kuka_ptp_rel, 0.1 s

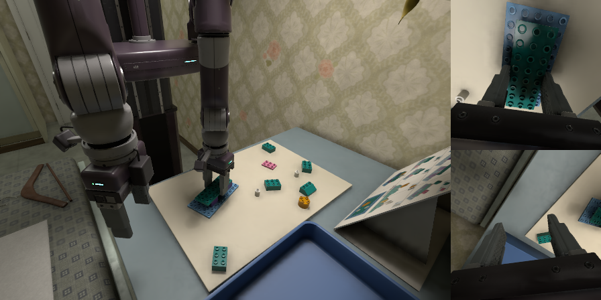R joints 7 51 13 91 0 25 -55, 487 -241 972, 0 0 -100, -74 67 0, 64. L joints -30 74 8 95 -4 2 144, 378 8 828, 1 0 -100, -94 -35 -1, 47. Torso joints 867. Base. Camera 793 -272 1269, -68 51 -53, 59 80 1

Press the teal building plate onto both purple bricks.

L: GRIP(36.7)
